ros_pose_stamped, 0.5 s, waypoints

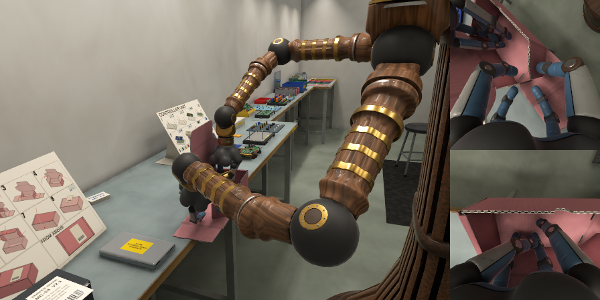R 633 39 831, 2 1 -100, 59 80 2, 0, tips 0 27 160, 34 16 189, -1 34 190, -32 2 189. L 611 236 858, 22 -65 -73, -97 -8 -22, 63, tips 0 45 177, 34 0 176, -1 -37 176, -34 0 176. Base. Camera 99 1080 1362, 44 -85 -31, -89 -45 -4
right_pose: {position: {x: 0.6329, y: 0.0389, z: 0.8309}, orientation: {x: 0.313, y: 0.950, z: 0.008, w: 0.006}}
right_gripper: {position: 0.0000}
right_thumb: {thumb_x: 0.0000, thumb_y: 0.0269, thumb_z: 0.1603}
right_index: {index_x: 0.0338, index_y: 0.0157, index_z: 0.1887}
right_middle: {middle_x: -0.0010, middle_y: 0.0339, middle_z: 0.1897}
right_ring: {ring_x: -0.0315, ring_y: 0.0020, ring_z: 0.1893}
left_pose: {position: {x: 0.6114, y: 0.2360, z: 0.8579}, orientation: {x: 0.655, y: -0.659, z: 0.332, w: 0.164}}
left_gripper: {position: 0.0628}
left_thumb: {thumb_x: 0.0000, thumb_y: 0.0454, thumb_z: 0.1769}
left_index: {index_x: 0.0339, index_y: -0.0001, index_z: 0.1764}
left_middle: {middle_x: -0.0008, middle_y: -0.0370, middle_z: 0.1761}
left_ring: {ring_x: -0.0345, ring_y: 0.0002, ring_z: 0.1764}
base: {forward: 0.0000, left: 0.0000, turn_left: 0.000}

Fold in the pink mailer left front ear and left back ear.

right_pose: {position: {x: 0.6323, y: 0.0376, z: 0.8184}, orientation: {x: 0.316, y: 0.949, z: 0.004, w: 0.008}}
right_thumb: {thumb_x: 0.0000, thumb_y: 0.0289, thumb_z: 0.1583}
right_index: {index_x: 0.0374, index_y: 0.0106, index_z: 0.1908}
right_middle: {middle_x: -0.0010, middle_y: 0.0289, middle_z: 0.1887}
right_ring: {ring_x: -0.0361, ring_y: 0.0034, ring_z: 0.1902}
left_pose: {position: {x: 0.6123, y: 0.2324, z: 0.8571}, orientation: {x: 0.648, y: -0.663, z: 0.341, w: 0.159}}
left_gripper: {position: 0.0550}
left_thumb: {thumb_x: 0.0000, thumb_y: 0.0423, thumb_z: 0.1770}
left_index: {index_x: 0.0294, index_y: -0.0001, index_z: 0.1764}
left_middle: {middle_x: -0.0002, middle_y: -0.0320, middle_z: 0.1764}
left_ring: {ring_x: -0.0300, ring_y: 0.0002, ring_z: 0.1764}
base: {forward: 0.0000, left: -0.0001, turn_left: -0.001}
